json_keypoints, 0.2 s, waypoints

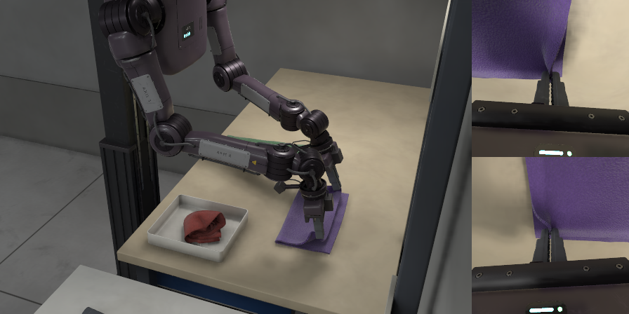R 573 -166 844, 19 3 -98, -17 99 0, 3. L 560 81 843, 40 1 -92, 3 100 2, 3. Base. Camera 796 -1301 1737, -33 80 -50, 93 38 0
{"right": {"points": [549.6, -169.1, 962.0, 574.8, -176.7, 844.3, 571.0, -154.5, 844.2]}, "left": {"points": [512.4, 79.5, 952.5, 560.7, 92.2, 842.8, 560.0, 69.1, 842.2]}, "base": [0.0, 0.0, 0.000]}

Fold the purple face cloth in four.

{"right": {"points": [563.6, -167.1, 948.2, 585.3, -192.0, 829.6, 575.8, -137.3, 829.4]}, "left": {"points": [514.2, 82.4, 935.3, 567.7, 108.7, 827.5, 565.9, 52.6, 827.5]}, "base": [-0.1, 0.1, 0.000]}
